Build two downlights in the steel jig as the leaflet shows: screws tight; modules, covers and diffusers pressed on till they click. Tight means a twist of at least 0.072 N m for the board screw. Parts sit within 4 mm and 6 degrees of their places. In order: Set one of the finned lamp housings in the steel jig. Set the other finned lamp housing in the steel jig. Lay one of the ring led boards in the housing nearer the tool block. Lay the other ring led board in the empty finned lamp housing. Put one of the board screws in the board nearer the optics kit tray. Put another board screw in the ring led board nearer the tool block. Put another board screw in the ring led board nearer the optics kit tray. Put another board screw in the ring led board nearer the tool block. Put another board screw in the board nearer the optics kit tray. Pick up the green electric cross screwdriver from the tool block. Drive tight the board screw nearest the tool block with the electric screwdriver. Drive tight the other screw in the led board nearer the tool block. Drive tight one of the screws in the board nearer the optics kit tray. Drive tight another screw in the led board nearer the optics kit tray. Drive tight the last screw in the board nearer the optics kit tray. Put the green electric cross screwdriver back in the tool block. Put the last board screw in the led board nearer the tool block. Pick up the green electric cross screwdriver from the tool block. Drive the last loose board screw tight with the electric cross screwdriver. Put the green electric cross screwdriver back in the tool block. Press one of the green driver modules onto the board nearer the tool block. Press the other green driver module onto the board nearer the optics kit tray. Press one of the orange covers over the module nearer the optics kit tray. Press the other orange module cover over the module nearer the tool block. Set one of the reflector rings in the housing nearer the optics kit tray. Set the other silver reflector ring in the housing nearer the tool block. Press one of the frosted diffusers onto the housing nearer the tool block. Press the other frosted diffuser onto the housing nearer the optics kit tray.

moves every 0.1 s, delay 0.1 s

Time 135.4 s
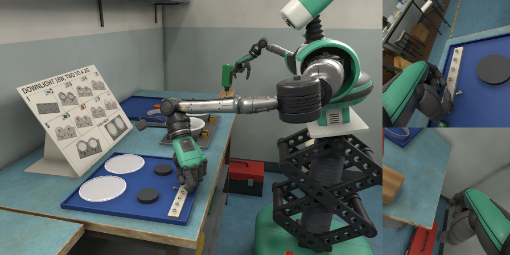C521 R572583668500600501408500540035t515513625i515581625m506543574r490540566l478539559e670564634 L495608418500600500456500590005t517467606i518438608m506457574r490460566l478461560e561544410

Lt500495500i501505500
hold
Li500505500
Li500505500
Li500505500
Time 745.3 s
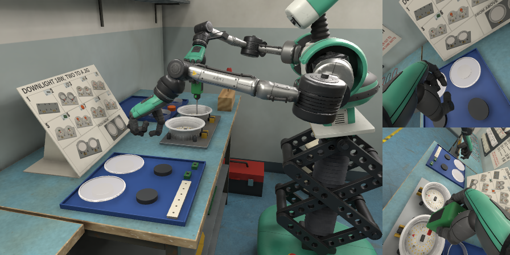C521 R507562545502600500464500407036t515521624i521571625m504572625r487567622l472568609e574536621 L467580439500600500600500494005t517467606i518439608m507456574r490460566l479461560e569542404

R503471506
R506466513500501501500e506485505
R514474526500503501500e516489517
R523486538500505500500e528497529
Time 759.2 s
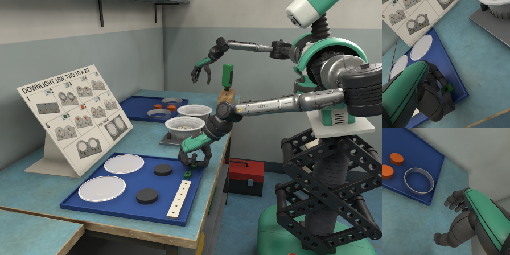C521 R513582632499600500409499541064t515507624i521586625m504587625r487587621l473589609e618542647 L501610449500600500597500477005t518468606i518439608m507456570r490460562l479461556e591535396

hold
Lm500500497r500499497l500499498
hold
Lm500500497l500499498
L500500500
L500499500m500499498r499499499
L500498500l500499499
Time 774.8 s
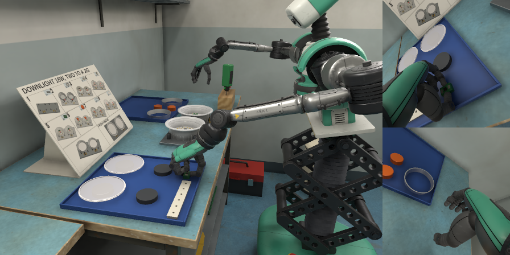C521 R513583632499600500409500541064t515507624i521586625m504587625r487587621l473589609e618542647 L495610435500600500598500480006t518468606i518439608m506456564r490459557l479459552e592534396

L500497499
L500495499m500499499r500498499
L500494500
L500493501
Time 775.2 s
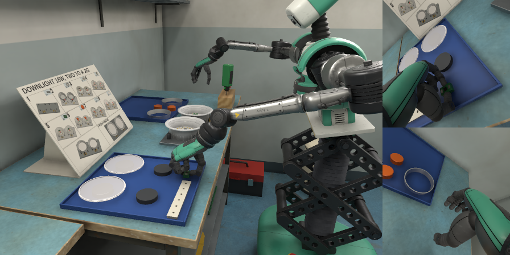C521 R513583632500600500409500541064t515507624i521586625m504587625r487587621l473589609e618542647 L495609435500600500598500480006t518468606i518439608m506455563r490458556l478459551e592534396

hold
hold
hold
L500489507
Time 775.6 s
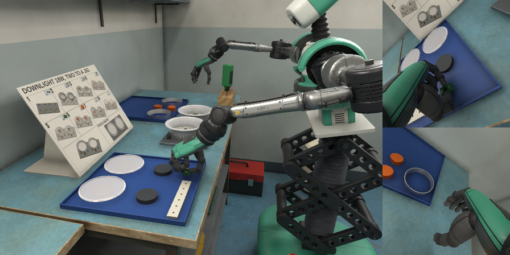C521 R513582632499600500409500541064t515507624i521586625m504587625r487587621l473589609e618542647 L495607435500600500598500480006t518468606i518439608m506454562r490457556l478459551e592533396

L499479516
L498473530
L498473542500501500500
L497475550
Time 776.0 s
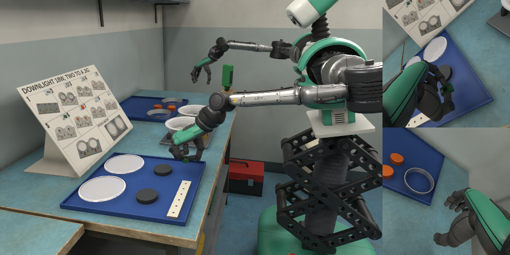C521 R513582632499600500409499541064t515507624i521586625m504587625r487587621l473589609e618542647 L495601442500600500598500480006t518468606i518439608m506454562r490457556l478459551e591534396

L497477553500501500500
L497482555
L497488556500501500500
L497494557500502500500
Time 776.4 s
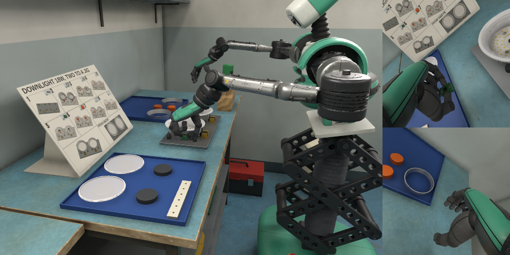C521 R513582632499600500409500541064t515507624i521586625m504587625r487587621l473589609e618542647 L494591463500600500598500478006t518468606i518439608m506454562r490457556l478459551e580539399

L498498558e458518525
L498501558500501500500
L497501557
L497504555500501500500
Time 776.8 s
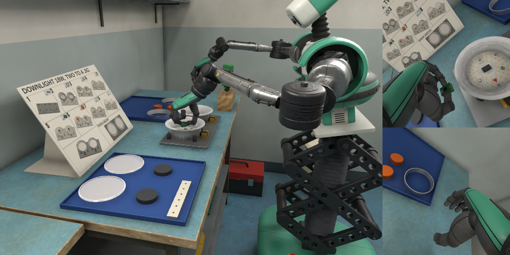C521 R513582632499600500409499541064t515507624i521586625m504587625r487587621l473589609e618542647 L492590490500600500597500476006t518468606i518439608m506454562r490457556l478459551e562547409

L498507551
L499514538
L500518523501501501500e489508516
L500513509
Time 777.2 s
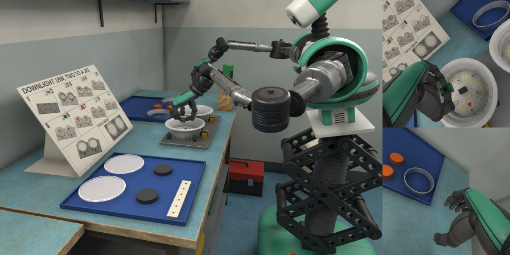C521 R513583632500600500409500541064t515507624i521586625m504587625r487587621l473589609e618542647 L491594509501600500597499476006t518468606i518439608m506454562r490457556l478459551e549554423

L500505502
L500500499500500500500
hold
L501500500
L503505502501501500500
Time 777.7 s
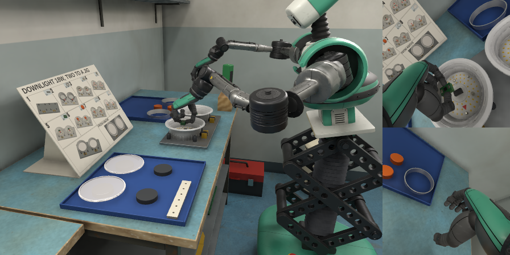C521 R513582632499600500409499541064t515507624i521586625m504587625r487587621l473589609e618542647 L491597510500600500597500475006t518468606i518439608m506454562r490457556l478459551e548555425

L505510504
L505512505501501501500
L504511504501501501500
L502509502
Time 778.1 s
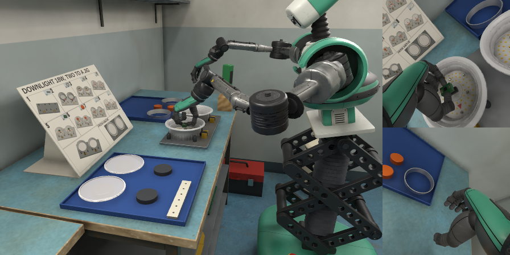C521 R513583632499600500409500541064t515507624i521586625m504587625r487587621l473589609e618542647 L493600512500600501597501474006t518468606i518439608m506454562r490457556l478459551e549557425

L500507501
hold
L500501500
hold
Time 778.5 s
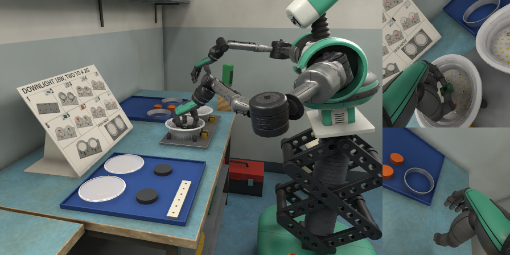C521 R513583632499600500409500541064t515507624i521586625m504587625r487587621l473589609e618542647 L493603513499600502596501473006t518468606i518439608m506454562r490457556l478459551e549558425

hold
L501501500t500492496i502511494m500501501r500500501
L501504500t500486493i503516490
L501506500t500485492i503517489
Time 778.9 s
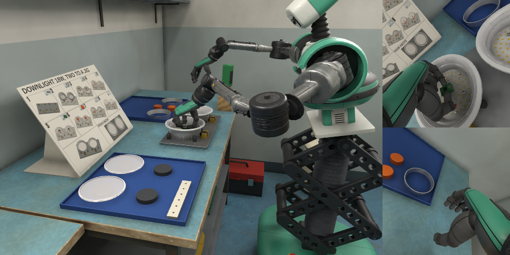C521 R513583632499600500409500541064t515507624i521586625m504587625r487587621l473589609e618542647 L493603513499600502596501473006t518468606i518439608m506455562r490457556l478459551e549558425

L501507500t501484492i503518489
L501506500r500500499
L501508500
L501509500
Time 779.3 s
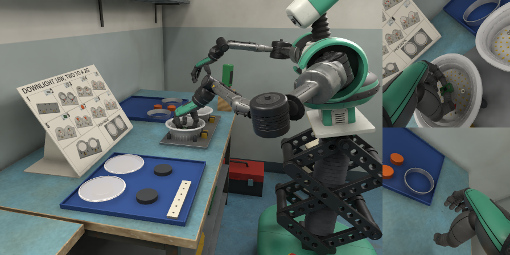C521 R513582632499600500409499541064t515507624i521586625m504587625r487587621l473589609e618542647 L493604512499600502596502474006t518468606i519439608m506455563r490457557l478459551e549559425

hold
L501510501
hold
Li502518491m500499499
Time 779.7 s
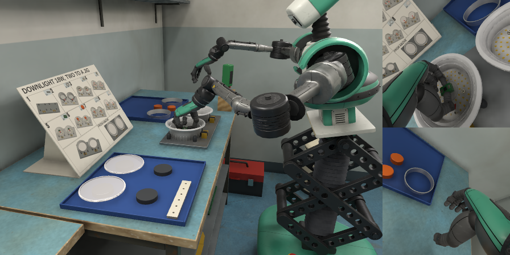C521 R513582632499600500409499541064t515507624i521586625m504587625r487587621l473589609e618542647 L493604512498600502596502474006t518468606i519439608m506455563r490457556l478459551e549559425

hold
hold
L500502500500500499500
L501503501
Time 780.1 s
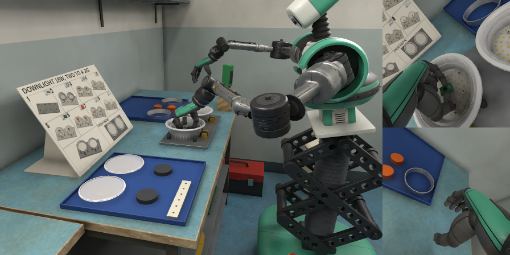C521 R513582632499600500409499541064t515507624i521586625m504587625r487587621l473589609e618542647 L493604512498600502596502474006t518468606i520439608m506455562r490457556l478459551e549559425

L501502501
L502502500
L501501500500499499500t502483491i502517489
L501501499
hold
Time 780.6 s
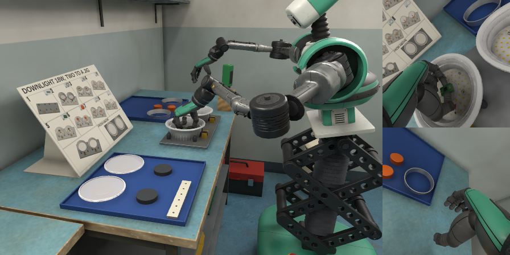C521 R513582632499600500409500541064t515507624i521586625m504587625r487587621l473589609e618542647 L493604513499600502597502474006t518468607i519440608m506454562r490457556l478459551e549559425

L501501498500499500500
hold
hold
hold
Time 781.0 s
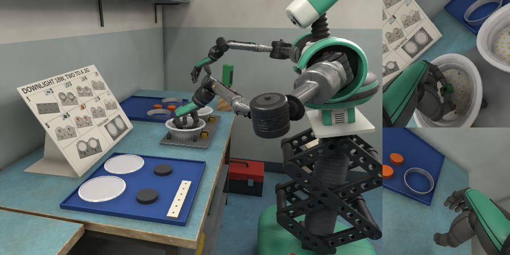C521 R513582632499600500409499541064t515507624i521586625m504587625r487587621l473589609e618542647 L493604512499600503597502475006t517468607i519440608m506454562r490457556l478459551e549559425

hold
L501501500
L500501500
L500501499
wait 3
Lt501491496i501510495
Lt499500500i500501500
L500500500t500501500i500499500
Lt500502500i500498500
Lt500503500i500498500
Lt500504501i500497500
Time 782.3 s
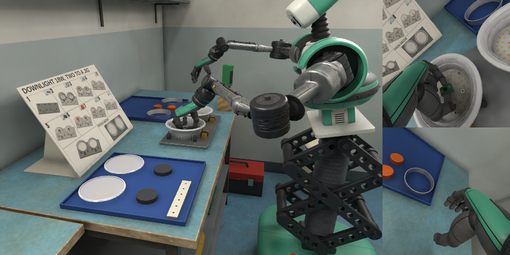C521 R513582632499600500409500541064t515507624i521586625m504587625r487587621l473589609e618542647 L493604512499600502597501475008t517469607i518438609m506454562r490457556l478459551e549559425

Lt500506500i499494499m500501504r500502503l500501502
Lt500503499m500501506r500503504l500502505
Lt500501499r500502506
Li500499500m500500506
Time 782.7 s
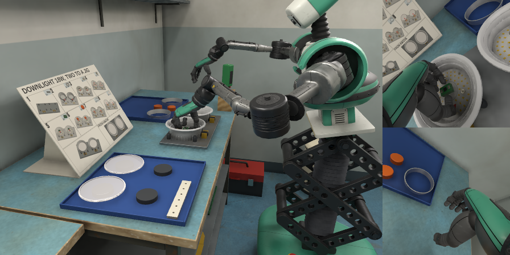C521 R513582632499600500409500541064t515507624i521586625m504587625r487587621l473589609e618542647 L493604512499600502597501475016t517475606i518432608m506456567r490459559l478460554e549559425

Lt500499500m500500505r500500502l500500502
Lm500501505r500500502
L500499499r500500502l501500502
Lr500500502
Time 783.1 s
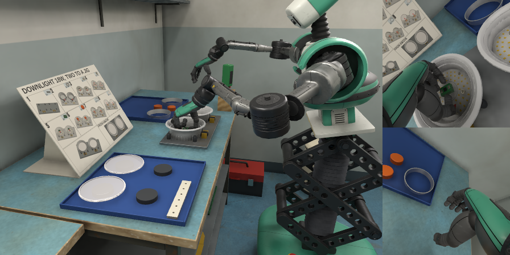C521 R513582632499600500409500541064t515507624i521586625m504587625r487587621l473589609e618542647 L493604512499600502597501475015t517474606i518432608m506456572r490460562l478461557e549559425

L500498500m500500501r500500502l501500502
Lr500500502
hold
hold
Rt500499500i500501500
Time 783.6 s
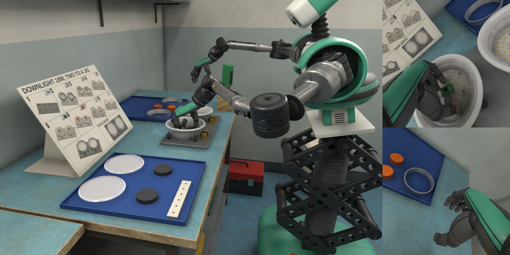C521 R513583632499600500409500541064t515507624i521586625m504587625r487587621l473589609e618542647 L493604512499600502597501475014t517474606i518432608m506456574r490460566l479461559e549559425

Rt500495501i501506501m501503500r500494499l500498500
Rt500488501i501510501m501510501r501473490l502481501
Rt500484499i502516499m502516500r502455466l506457487
Rt500486498i502511499m502516500r503461450l506454465
Ri502509498m502511499r502481456l504469454
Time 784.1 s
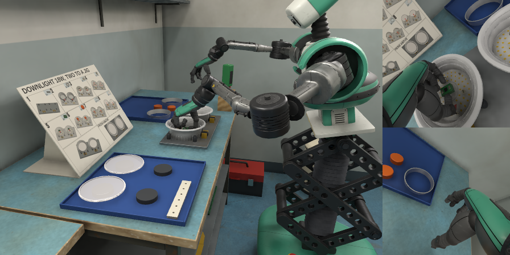C521 R513583632499600500409500541090t515494624i523600626m505599626r489549601l477557605e618542647 L493604512499600502597501475014t517474606i518432608m506456574r490460566l479461559e549559425

Rr501497477l500492465
Rl500500485
Rr500500498l501500496
Rl501500498
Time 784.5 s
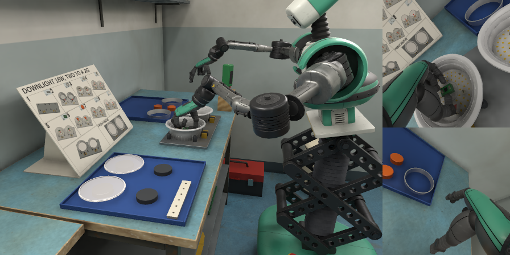C521 R513583632499600500409500541096t515488623i524605624m507606625r490540567l479538563e618542647 L493604512499600502597501475014t517474606i518432608m506456574r490460566l479461559e549559425

hold
hold
Rl500500498
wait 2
Rl500501499 L501488500
L500477498
L495472487500499500500
